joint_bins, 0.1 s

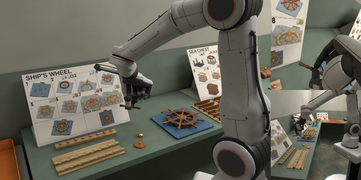R joints 21 6 117 -61 58 80, 506 -292 115, 3 1 -100, 3 -100 -1, 0, tips 24 54 154, 26 78 156, 10 64 89, -15 61 79, -31 59 72. Torso joints 508. Base. Camera 81 583 603, 39 -84 -38, -91 -42 -1

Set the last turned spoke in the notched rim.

130 139 113 126 155 141 0 128 128 128 128 128 128 128 128 128 128 128 128 128 128 128 128 128 128 128
